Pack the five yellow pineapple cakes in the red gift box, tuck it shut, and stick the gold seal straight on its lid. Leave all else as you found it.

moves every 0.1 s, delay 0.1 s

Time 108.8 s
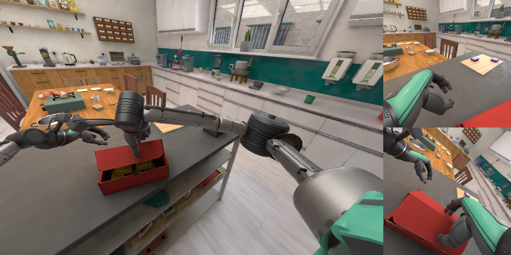C532 R455576336497600507463493592057t515510624i524582625m506582625r490540566l478540559e549546321 L411591364557577530532514406019t515470624i524435626m506436625r490459566l478461560e393565241 E475525

R500502501503500501500 L544516519496512503500
R500503501503500501500 L543516518496512503500
R500504501503500501500t501502500 L541514516496510503500
R500504501502500501500 L535510509497507502500
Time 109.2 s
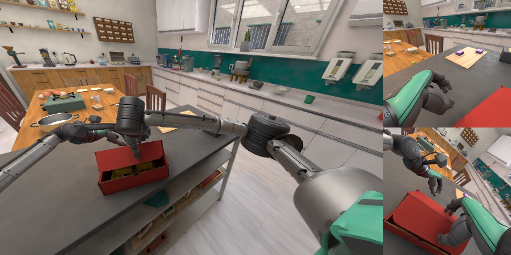C532 R455576336496599510463489592057t515511625i524582625m506582625r490540566l478540559e550546321 L426597370557580518517510402019t515470624i524435626m506436625r490459566l478461560e404565254 E475525

R499504502502500501500 L528506502498505501500
R499504502502500501500 L521503496e499501499
R498505503502500501500e502499500 L517502493
R498507505 L511500491
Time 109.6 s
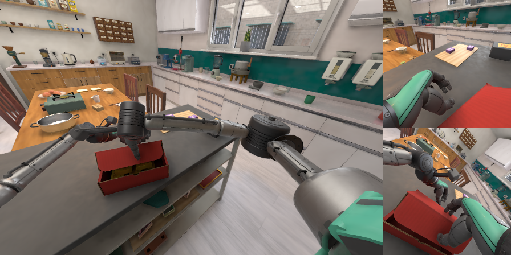C532 R454578337495599513463486592056t515511625i524582625m506582625r490540566l478540559e550547321 L440600371557582510509507401019t515470624i524435626m506436625r490459566l478461560e410565258 E475525

R498507507 L507500490
R498507506 L505501491t500503501
R498505504 L503501493t501504501
R499504503t501505499 Lt501506502
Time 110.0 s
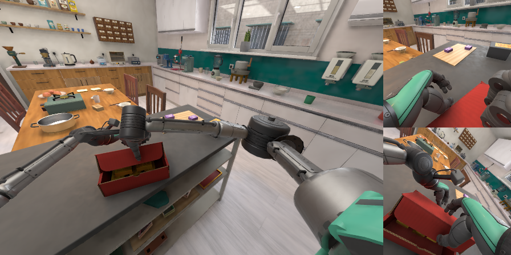C532 R453580339495599513462486592059t515509625i524582625m506582625r490540566l478540559e550548321 L442600368557582511509507401016t514467623i524435626m506436625r490459566l478461560e406566255 E475525

L502501498
R500501501500501500500 Lt501507502
R500501501t501506500 Lt502507501
Rt501507500 Lt502507501
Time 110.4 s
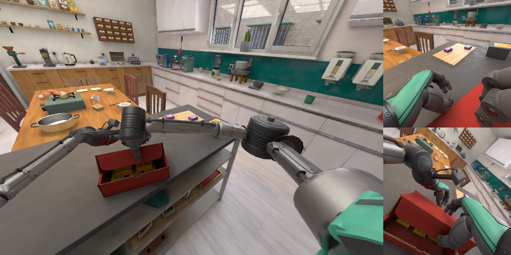C532 R453581339495599513463486592058t515509624i524582625m506582625r490540566l478540559e550548321 L442600368557581511508507401017t514468625i524435626m506436625r490459566l478461560e406566255 E475525

R500501501501500500500t502505501i500502500m500502500 Lt502507501
R501502499502500501500 Lt502508501
R501504497505500502500 Lt502508500
R503509494508500503500
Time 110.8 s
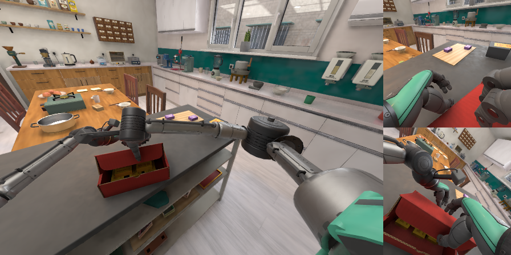C532 R453581339494599514463484592060t515509624i524584625m506584625r490540566l478540559e550548321 L442600368557581510508507401019t514470625i524435626m506436625r490459566l478461560e406566255 E475525

R503512492510500504500 Lt502507500
R504514492511500504500
R503514493510501504500 Lt502506501
R503513493508500503500
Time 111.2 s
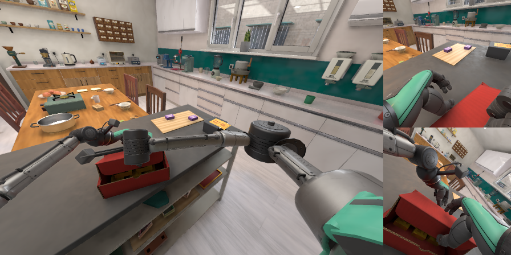C532 R455585336489596527464471589060t515510624i524584625m506584625r490540566l478540559e553551321 L442600368557581510508507401021t515472624i524435626m506436625r490459566l478461560e406566255 E475525

R503511492504500502500 Lt502505501
R503509494498500499500 L500500500t502504501
R502506496492500497500 L499500501
R501504498488500495500t501503500e497496501 Lt502502501
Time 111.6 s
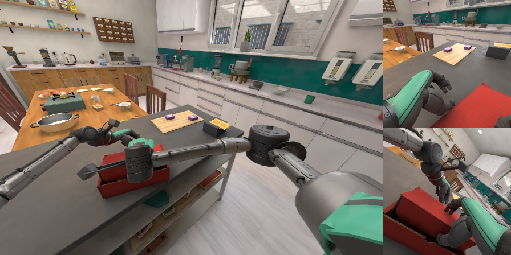C532 R456589333488595529464469588059t516510625i524584625m506585625r490540566l478540559e554554320 L442600368557582510508507401022t515474625i524435625m506436625r490459566l478461560e406566255 E475525

R500505498486500494500e496496501 L499500502
R500508499485500494500e495498501 Lt501500500
R500509500485500494500t500507500i500497501 Lt500498500
R500511500485500494500t500510499i500495500m500495500r500500498l501500498 Lt498496499
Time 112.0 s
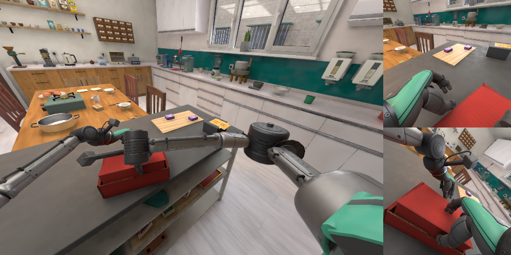C532 R456590332495599512463487592063t516508625i524586625m506588625r490540566l478540559e552552321 L442600369557581511509507401024t517475625i524435626m506436625r490459566l478461560e407566256 E475525

R500510501485500494500t500511499i500494500r500500497
R500511501487500495500t500512499m500494500l501500497
R500510500490500496500i499493500r500500497
Rt499492500i500501500m500501500r500500502l500500502
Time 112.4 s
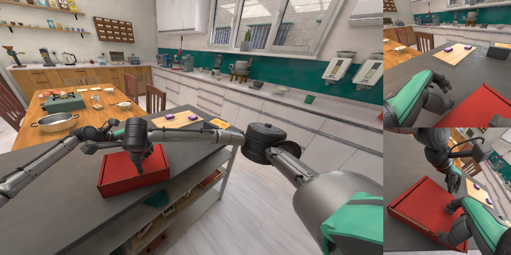C532 R456593332501600496463504593049t516518624i524582625m506582625r490540563l479540557e551552320 L442600368557581511509507401020t515471624i524435625m506436625r490459566l478461560e407566255 E475525

R501505498497500498500m501503501r500500502l500499503
hold
Rr500500502
hold
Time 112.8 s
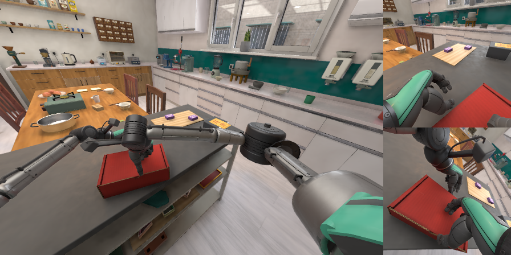C532 R456593332502600494463506593060t515509624i524584625m506583625r490540566l479539559e550553321 L442600368557582511509507401020t515471624i524435626m506436625r490459566l478461560e406566255 E475525

Ri500501501r500500501
hold
L499500501
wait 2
Rm500502500
hold
R500504500t500507500i500495500m500495500 L499498501t500496500i500506500m500504501
R500500500t500512500i500490500m500488500 L498492502
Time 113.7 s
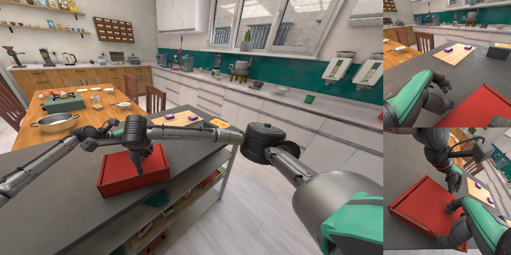C532 R456593332502600494463506593061t515509624i523584626m507585625r490540566l479539559e550552321 L442600369557582511509507401020t515471624i524435625m506436625r490459566l478461560e406566256 E475525

R501492500t500513500i500489500m500488500 L495484503t500496500i500506500m500505500
R501482500t500511501i500489500m500488500 L492474504t500496500i500506500m500506500
R506476503500499500500t500507500i500494500m500495500 L490471501501503502500t500496500i500506500m500506500
R513479508502499502500t500502500i500494500m500496500 L489475496502507504500t500496500i499506500m500505500
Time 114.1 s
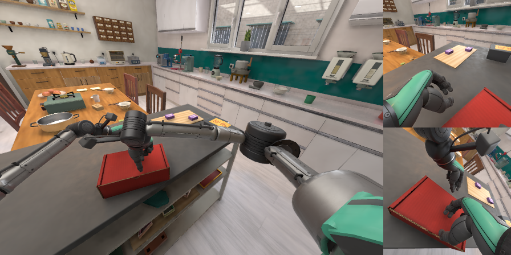C532 R457590332503600493463508593036t515522624i524574626m507572625r490540566l479539559e550551320 L440594369557581511509507401009t515466624i524442626m506442625r490459566l478461560e406563256 E475525

R522486514504498503500i500498500e528492500 L488484491502511507500t500496500i499505499m500506499
R529492518505497503500t500506499i500496499m500495499r500500499l500501499 L488490487503515509500t500496500
R533495521506497504500t500501500m500499500r499500500l500501500 L487493485504517510500t500495500i500502500m500503500
R534496522507497505500t501507499i500495499m500497499r500500499l500500499 L487494483504518510500t500495500
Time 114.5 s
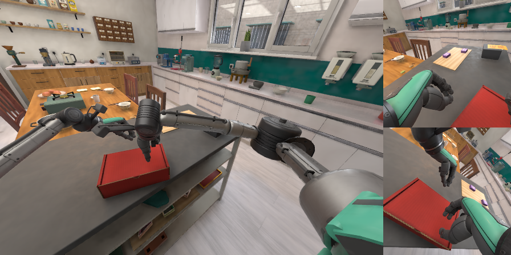C532 R464583337500600498460502592028t515525624i524568626m506567625r490540566l479539559e560548320 L435586366551586506494510401000t515462624i523449625m506449625r490459566l478461560e404560256 E475525

R535497522507497504500t500498500i500500501m500502500r500500501l500500501 L487494483504518510500t500496499i500502500m500502500r500500499
R535497522506497504500 L487494483504518510500t500492497i499505498m500504498r500500498l501500498
R534496522506497504500 L487495483504517510500t500494497i499504498m500503498r500500497l501500497
R534496522506497505500i500501500 L488495483504517510500t500497499i500501499m500501499r500500497e493491496
